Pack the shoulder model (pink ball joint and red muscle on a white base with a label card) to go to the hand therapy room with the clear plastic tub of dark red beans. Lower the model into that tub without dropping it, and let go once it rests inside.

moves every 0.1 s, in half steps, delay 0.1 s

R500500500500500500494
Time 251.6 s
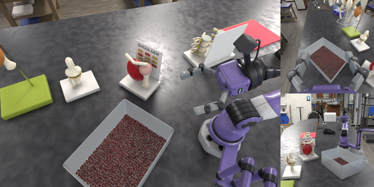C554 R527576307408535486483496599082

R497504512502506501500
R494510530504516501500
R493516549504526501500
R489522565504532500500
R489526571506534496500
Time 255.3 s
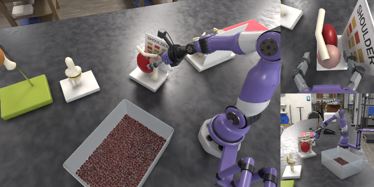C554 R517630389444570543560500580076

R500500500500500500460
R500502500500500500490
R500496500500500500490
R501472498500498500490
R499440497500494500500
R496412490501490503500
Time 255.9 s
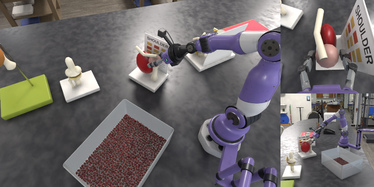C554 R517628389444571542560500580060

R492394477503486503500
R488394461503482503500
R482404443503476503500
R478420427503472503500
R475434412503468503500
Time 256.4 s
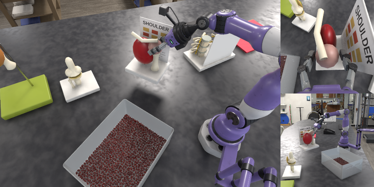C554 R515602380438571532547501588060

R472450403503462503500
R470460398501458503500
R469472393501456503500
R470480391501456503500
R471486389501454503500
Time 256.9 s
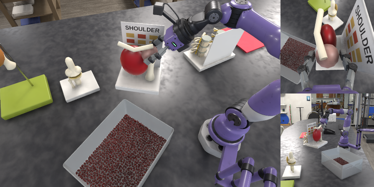C554 R508590353430571509513500599060

R472490388501452503500
R473494388499450502500
R473496388499448502500
R473496388499448504500
R475496391499448504500
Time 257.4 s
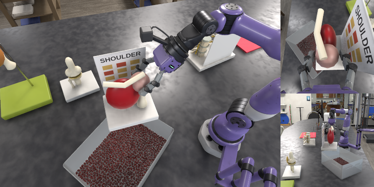C554 R500589322434572477468500595060

R479496408499456504500
R484496427499466504500
R491496458499480502500
R497496486499492502500
hold
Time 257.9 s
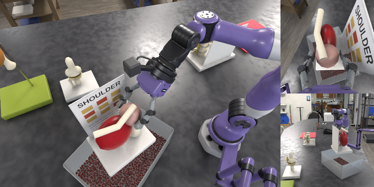C554 R495589300446571456437500578060

hold
R500528500
R500560500
R502578501
R502586501
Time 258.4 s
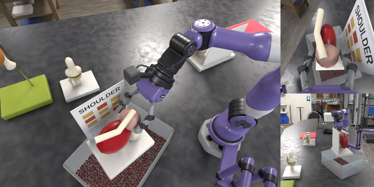C554 R495595300445570455436500577060

R502592501500500500500
R502592501
R504578501
R504564501
R502544501
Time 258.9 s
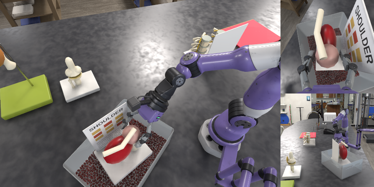C554 R495620300445570455436500577060

R502524501
R502510501
hold
hold
hold
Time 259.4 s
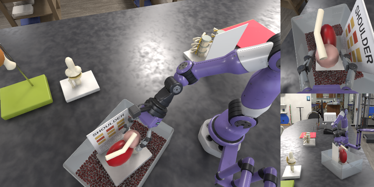C554 R495627300445570454436500577060

R500502500501500498516
hold
R500502500
hold
hold
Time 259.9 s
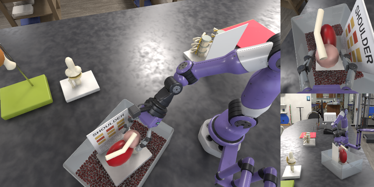C554 R495627300445570454436500577060

hold
hold
hold
R500498500
R510478508
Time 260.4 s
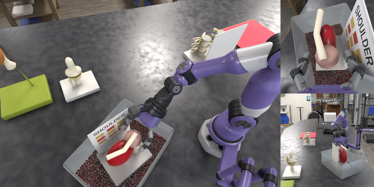C554 R495627300445570455436500577076

R522446520
R532422528
R537410532
R536412529
R533424526
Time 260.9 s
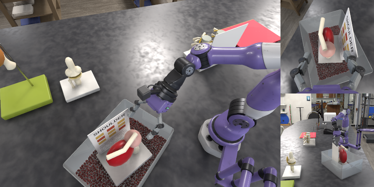C554 R502611306445570455436500577076

R521452517
R508482507
hold
hold
hold
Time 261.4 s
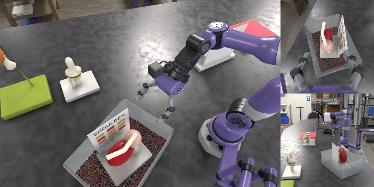C554 R507600310445571455436500577076

hold
hold
hold
hold
hold
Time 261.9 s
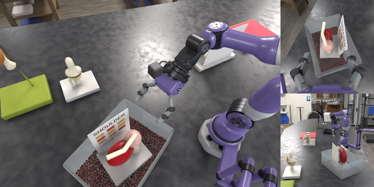C554 R507600310446571455436500577076

hold
hold
hold
hold
hold
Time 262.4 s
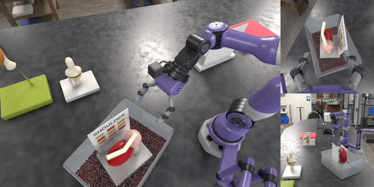C554 R507600310446571455436500577076

hold
hold
hold
hold
hold
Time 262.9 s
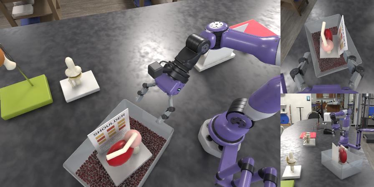C554 R507600310446571455436500577076

done
